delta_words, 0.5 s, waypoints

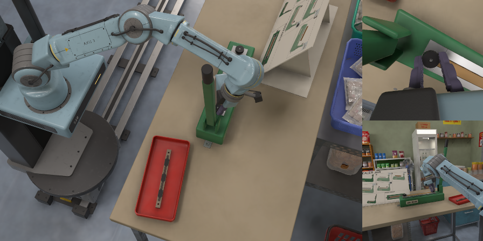R 83 1238 673, -33 94 -10, -32 -1 95, 26. Base. Camera 1329, -3 89 46, 100 3 0

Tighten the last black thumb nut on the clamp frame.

R right 0 tipaway 0 open 15 B500500500
